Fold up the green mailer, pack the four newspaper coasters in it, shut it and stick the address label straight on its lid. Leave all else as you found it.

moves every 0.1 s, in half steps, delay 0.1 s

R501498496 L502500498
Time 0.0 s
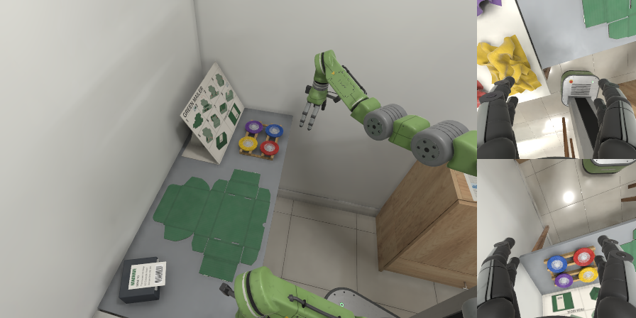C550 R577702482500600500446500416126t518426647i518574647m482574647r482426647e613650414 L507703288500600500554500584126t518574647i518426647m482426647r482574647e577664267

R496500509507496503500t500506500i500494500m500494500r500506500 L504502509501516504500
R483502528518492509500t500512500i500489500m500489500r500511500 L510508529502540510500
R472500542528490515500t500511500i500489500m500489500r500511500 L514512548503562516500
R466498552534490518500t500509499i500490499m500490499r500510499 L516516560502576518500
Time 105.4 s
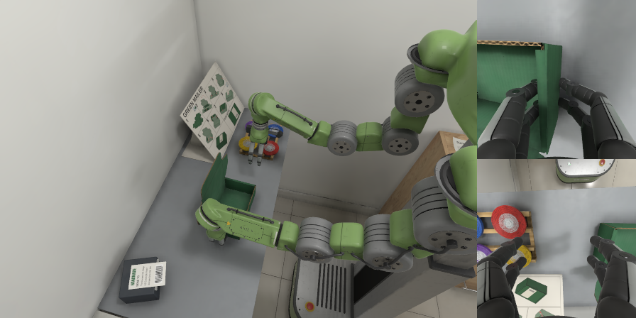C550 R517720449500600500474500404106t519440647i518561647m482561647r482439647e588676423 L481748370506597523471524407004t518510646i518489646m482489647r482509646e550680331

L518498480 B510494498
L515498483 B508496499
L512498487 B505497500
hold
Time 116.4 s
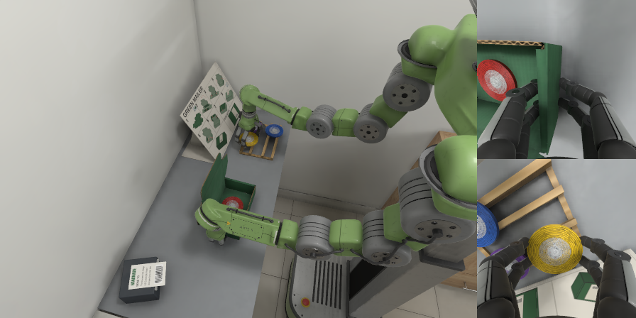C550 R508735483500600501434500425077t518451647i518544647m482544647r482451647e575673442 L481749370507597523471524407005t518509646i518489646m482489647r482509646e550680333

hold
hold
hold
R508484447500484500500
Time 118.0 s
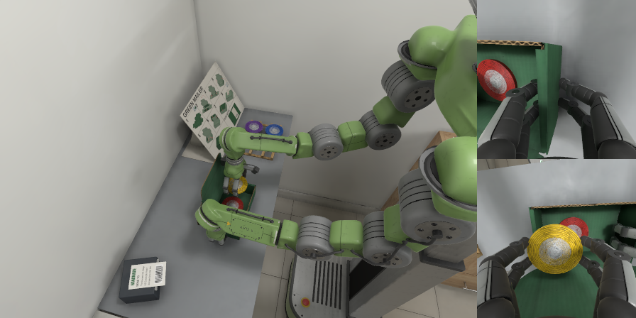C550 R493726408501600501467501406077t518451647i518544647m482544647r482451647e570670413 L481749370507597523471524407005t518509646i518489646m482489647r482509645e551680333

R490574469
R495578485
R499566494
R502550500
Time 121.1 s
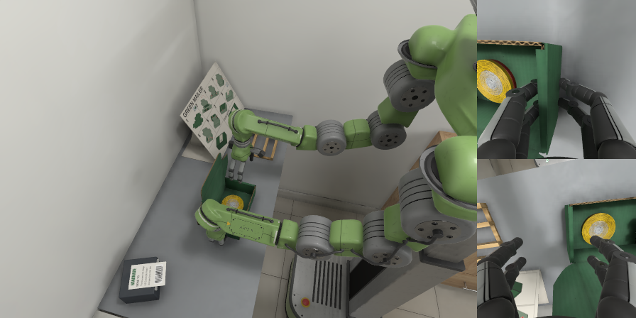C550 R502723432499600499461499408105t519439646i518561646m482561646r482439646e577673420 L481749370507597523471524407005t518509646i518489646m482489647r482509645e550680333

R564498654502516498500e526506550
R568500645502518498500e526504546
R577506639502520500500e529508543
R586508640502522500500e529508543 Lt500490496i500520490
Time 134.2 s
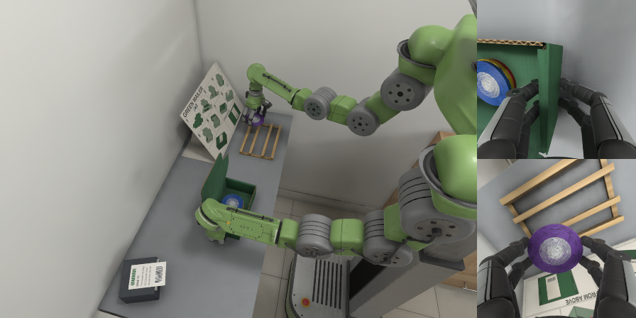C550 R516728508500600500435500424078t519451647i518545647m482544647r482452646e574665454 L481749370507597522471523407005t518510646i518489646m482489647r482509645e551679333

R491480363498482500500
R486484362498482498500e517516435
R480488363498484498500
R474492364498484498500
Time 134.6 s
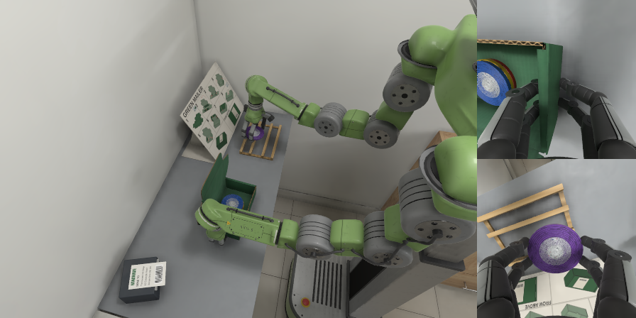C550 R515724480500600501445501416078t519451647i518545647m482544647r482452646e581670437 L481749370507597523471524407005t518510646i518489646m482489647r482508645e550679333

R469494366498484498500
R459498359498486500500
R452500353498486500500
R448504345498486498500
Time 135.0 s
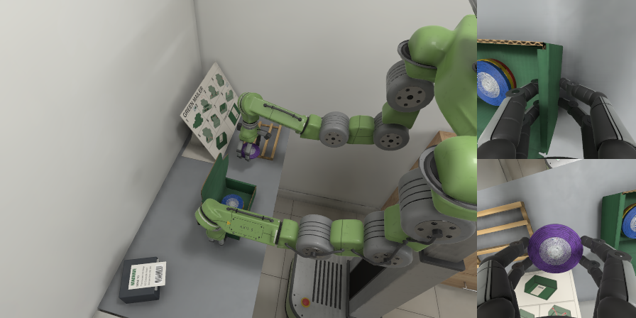C550 R507723447500600501457501410078t519451647i518545647m482544647r482452646e581670426 L481749370507597523471524407005t518510646i518489646m482489647r482508645e550679333

R448508343498486500500
R452512355498488500500
R458518374496490501500
R469532406
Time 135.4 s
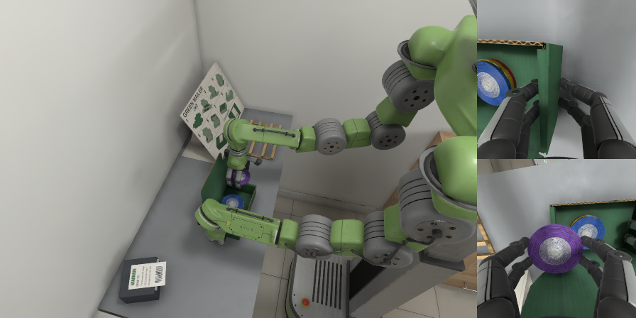C550 R496725415501600501466501406078t519451647i518545647m482544647r482452646e573667415 L481749370507597523471524407005t518510646i518489646m482489647r482508645e550679333

R479550437
R489564466
R495568485
R499556496
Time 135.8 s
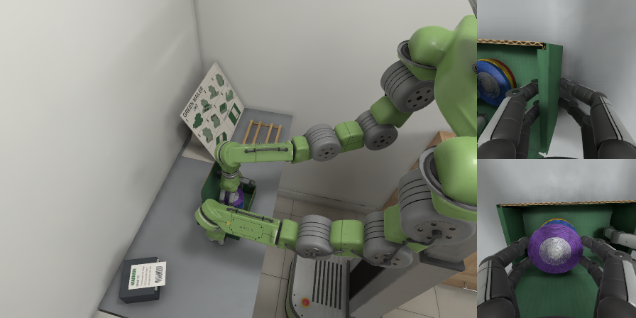C550 R491735400501600500468501405078t519451647i518545647m482544647r482452646e567668410 L481749370507597523471524407005t518510646i518489646m482489647r482508645e551679333

R502540500
R502520502
R502506502
R502500502500500502500
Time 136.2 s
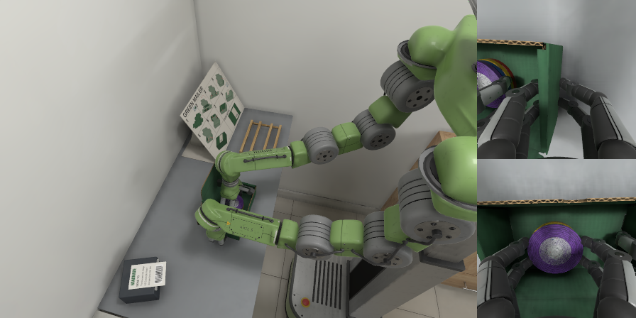C550 R490744400501600500468500405078t519451647i518545647m482544647r482452646e566671409 L481749370507597523471524407005t518510646i518489646m482489647r482508645e551679333

hold
R502498500t500507500i500485499m500486499r500518499
Rt500502500i500495500m500495500r500506500
Rt500499500i500501500m500501500r500499500
R502496500t500499500i500501500m500501500r500499500
Rt500498500i500502500m500502500r500499500
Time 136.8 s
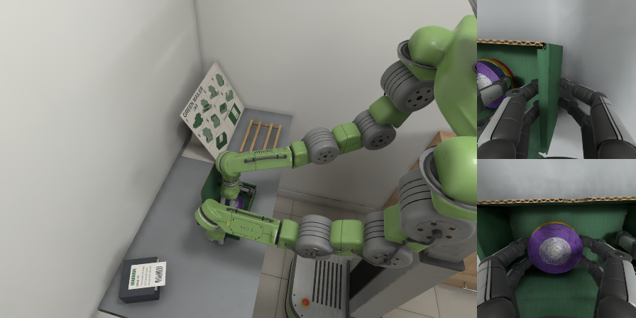C550 R490744400500600500468500405079t519450647i518545647m482545647r482451646e566671409 L481749370507597523471524407005t518510646i518489646m482489647r482508645e550679333

R502488500t500498500i500502500m500502500r500498500
R502478502t500496500i500506500m500506500r500496500
R502460502t500498500m500506500e500494502
R505446503t500500499r500499500e502490502
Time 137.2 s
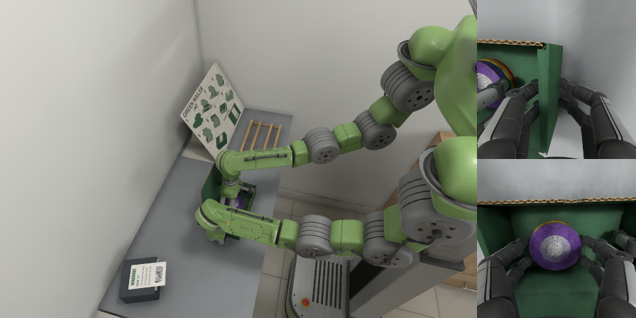C550 R490742400500600500468500405084t519448647i518548647m482547647r482449646e567670410 L481749370507597523471524407005t518510646i518489646m482489647r482508645e550679333

R510434510e507486505
R516424517500498500500t500501500 Li500517492
R520414520502486502500
R518404521505470503500
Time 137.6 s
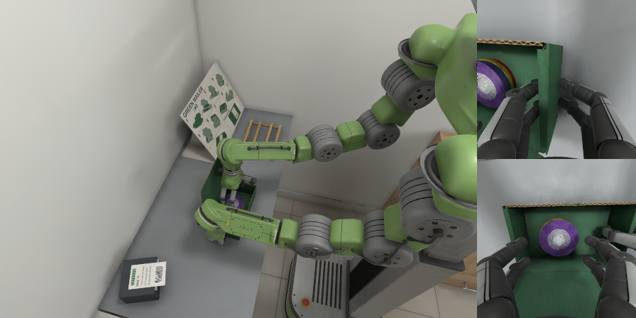C550 R492728402499600500468500405089t519447646i518553647m482553647r482447646e569668411 L481749370507597523471524407005t518510646i518489646m482489647r482508645e550678333

R519394523505446505500
R517392525507430507500
R515412522507434507500
R511438516507448505500
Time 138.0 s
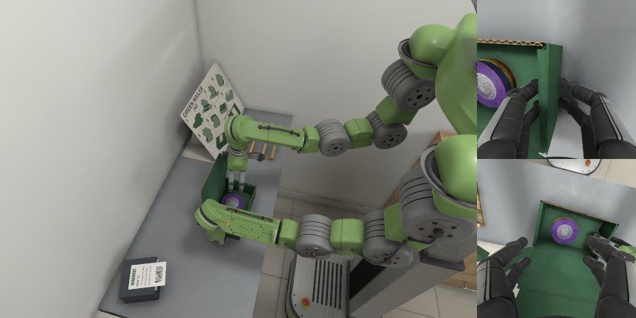C550 R496706407493600502504503400089t519447647i518553647m482553647r482447646e574663412 L481749370507597523471524407005t518510646i518489646m482489647r482508645e550679333

R508466509504470501500
hold
hold
hold
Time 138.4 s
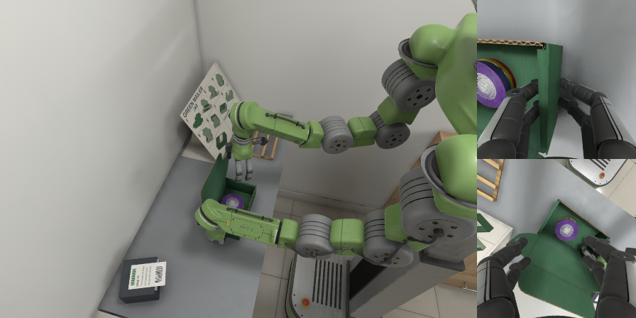C550 R497697409490599503528506404089t519447647i518553647m482553647r482447646e576661413 L481749370507597523471524407005t518510646i518489646m482489647r482508645e550679333

hold
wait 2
R504498501
hold
hold
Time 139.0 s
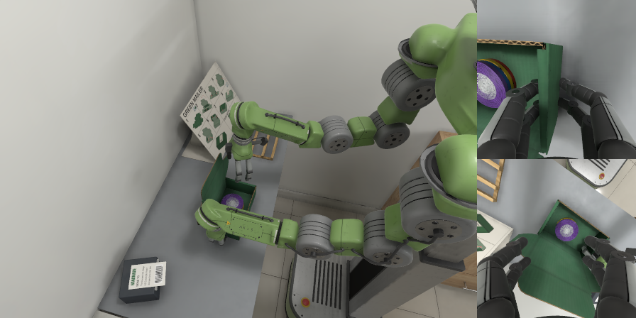C550 R497697409490599504528506404089t519447647i518553647m482553647r482447646e576661413 L481749370507597523471524407005t518510646i518489646m482489647r482508645e550679333

R502500500
R500494498500494502500t500503500i500498500m500498500r500503500 Lt500487494i500521490m500526487r500475485
R496466489507466505500t500505500i500495500m500495500r500506500 Lt500482491i500528484m500532481r500469479
R492438479514436507500 Li500529484m500533480r500468479
R487430476516426507500i500495500m500495500r500506500e489470486 L502498500t500482491e496502501
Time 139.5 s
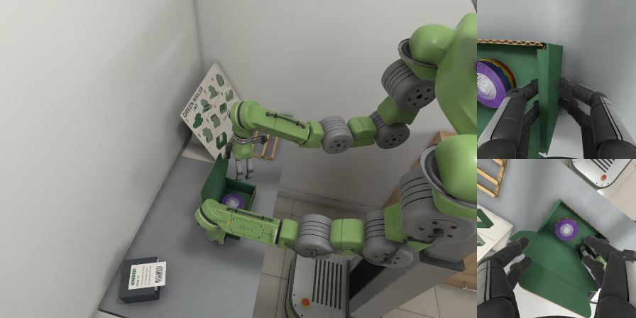C550 R496695408488599504538509408085t519450647i518551647m482551647r482449646e575661412 L481749370507597523471524407004t518510646i518490646m482489647r482508645e550679333

R483440479515430505500i500495500m500495500r500506500e487466488 Le498508500
R483456485511442502500t500501500i500495500m500495500r500505500e482472493 Lm500533480
R480470492508452500500t500503500i500495500m500495500r500505500e479478496 L500496502e496502501
R469486500506460499500t500504500i500495500m500495500r500505500 Le496498501
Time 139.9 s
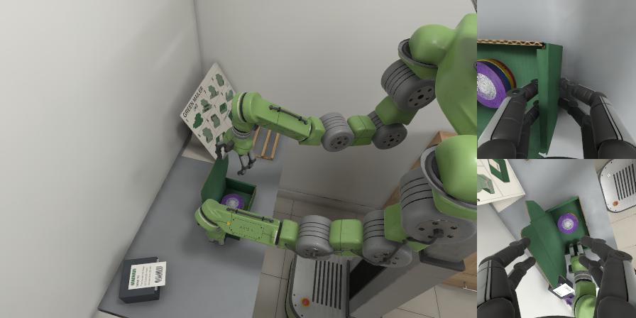C550 R492682404482598507577519439077t519452647i518545647m482545647r482456646e573655409 L481749369507597523471524407004t518509646i518490646m482489647r482508645e550680333

R461500508503468495500i500495500m500495500r500505500
R449510512500476492500t500504500i500495500m500495500r500505500
R444516515500480492500t500504500i500495500m500495500r500505500
R458522515501488496500t500505500i500495500m500495500r500505500
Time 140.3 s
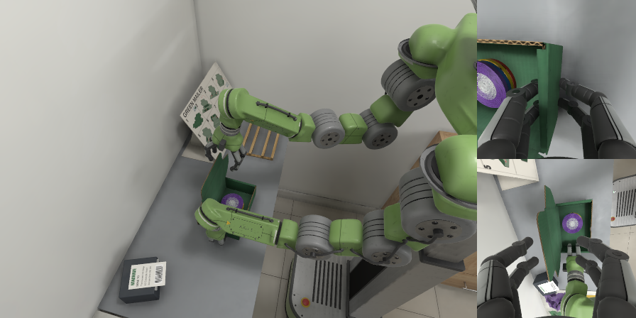C550 R484682405485599505591516462067t519456647i518539647m482539647r482462646e564651410 L481748370507597523471524407004t518509646i518490646m482489647r482508645e550680333

R479526508500496498500t500505500i500495500m500495500r500505500 L502496500
R495530505t500505500i500495500m500495500r500505500
R500532502t500505500i500495500m500495500r500505500
R502526502t500505500i500495500m500495500r500505500
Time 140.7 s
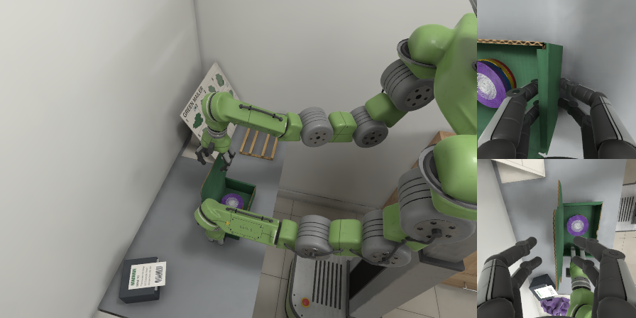C550 R477687407488599505594513467055t519463647i518534647m482534647r482467646e558651410 L481748370507597523471524407004t518509646i518490646m482489647r482508645e551680333

R502516502t500505500i500495500m500495500r500505500
R502508502t500505500i500495500m500495500r500505500
Rt500505500i500495500m500495500r500505500
Rt500506500i500495500m500495500r500505500
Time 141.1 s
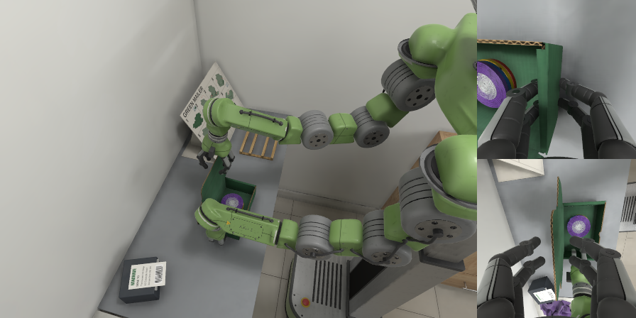C550 R477692407488599505593513467043t519469647i518528647m482528647r482473646e558654411 L481748370507597523471524407004t518509646i518490646m482489647r482508645e550679333

Rt500506500i500495500m500495500r500505500
Rt500506500i500495500m500495500r500505500
Rt500506500i500495500m500495500r500505500
Rt500506500i500495500m500495500r500505500
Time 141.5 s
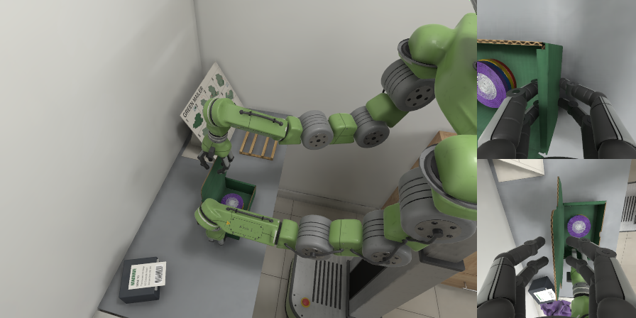C550 R477692407487599505593514467032t519475647i518523647m482523647r482478646e558654411 L481748370507597523471524407004t518509646i518490646m482489647r482508645e550679333

Rt500506500i500495500m500495500r500505500
Rt500506500i500495500m500495500r500505500
Rt500506500i500495500m500495500r500505500
Rt500506500i500494500m500495500r500505500
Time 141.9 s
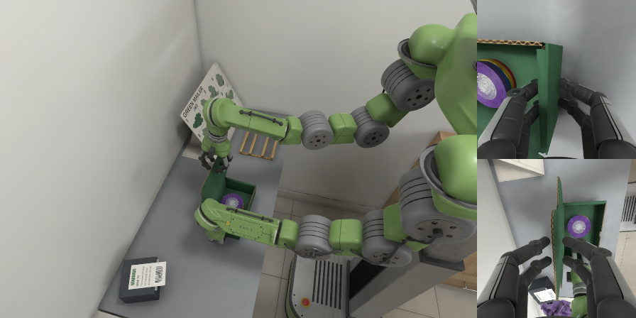C550 R477692407487599505593514467018t519483647i518517647m482517647r482484646e558654411 L481748370507597523471524407004t518509646i518490646m482489647r482508645e550679333

Rt500506500i500494500m500494500r500505500
Rt500506500i500494500m500494500r500505500
Rt500506500i500494500m500494500r500505500
Rt500505500i500494500m500494500r500505500
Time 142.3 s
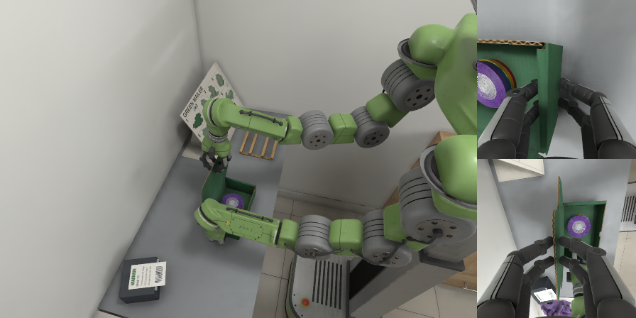C550 R477692407487599505593514467003t519491647i518510647m482510647r482490647e558654411 L481748370507597523471524407004t518509646i518490646m482489647r482508645e550679333

Rt500505498i500494497m500494497r500505498
Rt500513493i500482490m500482490r500516491
Rt500521487i500472482m500472482r500527483
Rt500523486i500469480m500469480r500529481
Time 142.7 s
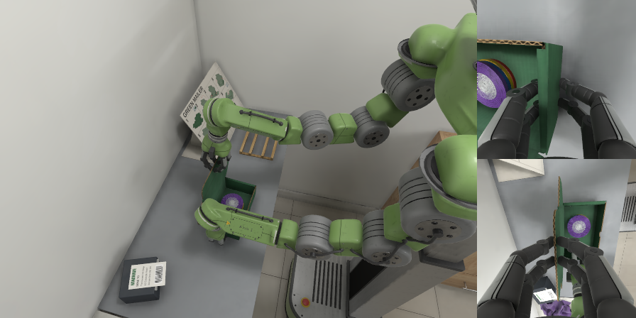C550 R477692407487599505593513467000t519493647i518507646m482508646r482494646e558654411 L481748370507597523471524407004t518509646i518490646m482489647r482508645e550679333

R504498499501500506500t500522487m500470481r500528482
R509500496510500529500i500470481
R521504494519500551500
R531508490524500569500
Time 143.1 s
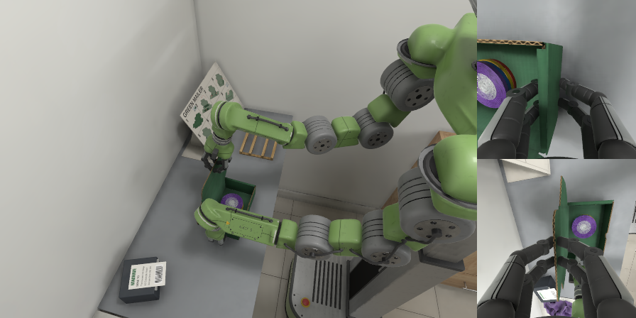C550 R477692407479597508592522467000t519494646i518506646m482507646r482494645e562658410 L481748370507597523471524407004t518509646i518490646m482489647r482508645e550679333

R534510489526500576500
R537518490528500576500i500472483m500471483 Lt501482491i499529483
R537524490527502572500
R533532491524502569500
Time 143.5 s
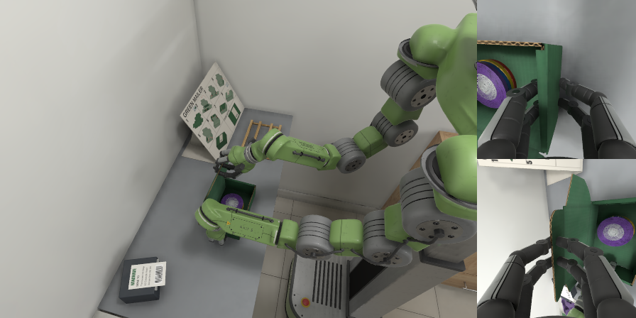C550 R483694404430567525563575478000t519493647i518506645m482506645r482493646e590682409 L481748370507597523471524407004t518509646i518490646m482489647r482508645e550679333

R527540492523502565500
R524546495523500561500
R518552496521500555500
R508556498520500549500t500523486m500473484r500530481
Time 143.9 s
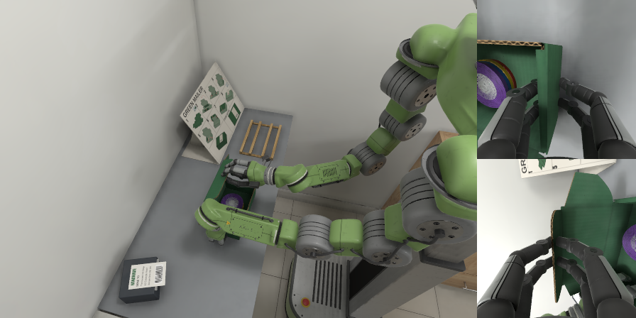C550 R488699403409524533522597491000t519493647i518505645m482506645r482493646e613693414 L481748370507597523471524407004t519509646i518490646m482489647r482508645e550679333

R500554502517500543500
R496552503514500538500
R495546503513500534500
R493538506510500529500i500470481m500472482
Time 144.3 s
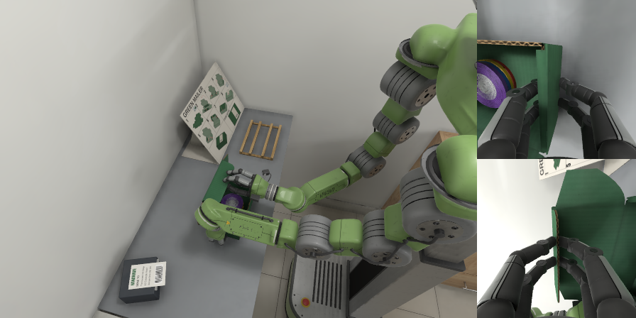C550 R487707403406490534491600503000t519494646i518507646m482507646r482494645e615698415 L481748370507597522471524407004t519509646i518490646m482489647r482508645e550679333

R493532506508498521500m500471482r500528483
R497524505504498511500
R500516502
hold
